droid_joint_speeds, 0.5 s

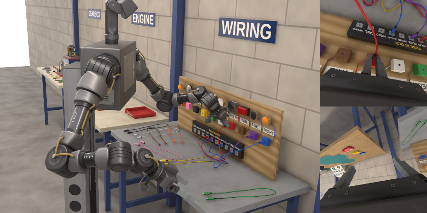R joints -18 37 33 115 -58 -20 52, 447 -474 233, 80 22 -57, -27 96 0, 110. L joints 29 26 -19 94 -51 -87 101, 625 365 211, 52 38 -76, -58 81 0, 12. Torso joints 937. Base. Camera 479 -1631 865, -12 96 -27, 99 13 3

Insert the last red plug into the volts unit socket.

[0.02, 0.00, -0.02, 0.00, 0.00, -0.02, 0.00, 0.00, 0.12, 0.07, -0.13, -0.15, -0.04, 0.13, 0.11, 1.00, 0.000, -0.001, 0.000, 0.001]
